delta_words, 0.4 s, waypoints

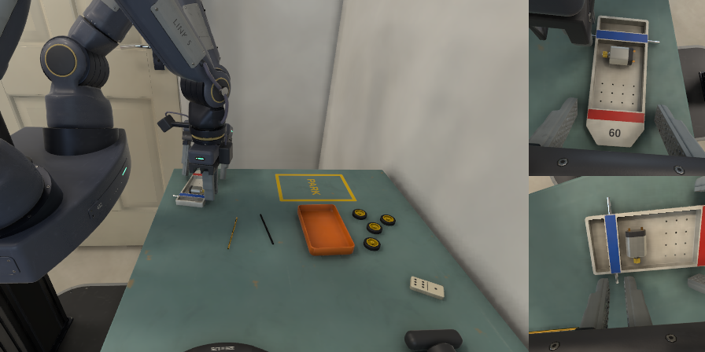R -99 362 548, 0 100 -1, 13 1 99, 15. L -131 371 642, -7 86 -50, -99 0 12, 82. Camera 390, 2 50 86, 100 -4 0

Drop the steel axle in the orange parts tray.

R down 10 near 1 L right 0 tipaway 0 close 40
